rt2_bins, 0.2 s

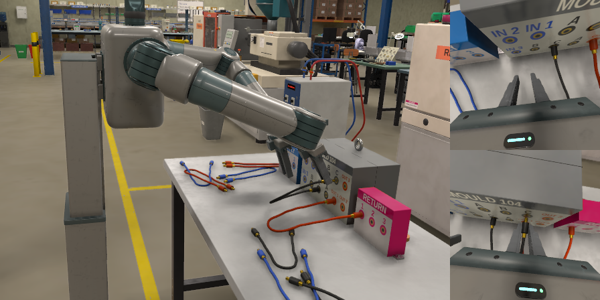R 716 -85 989, 50 0 -87, 0 -100 0, 17. L 666 133 944, 34 0 -94, 1 -100 0, 32. Base. Camera -99 -1466 1544, 29 92 -28, 96 -29 3

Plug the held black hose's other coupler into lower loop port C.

0 133 128 128 128 128 128 255 128 128 128 128 128 128 191 128 128 128
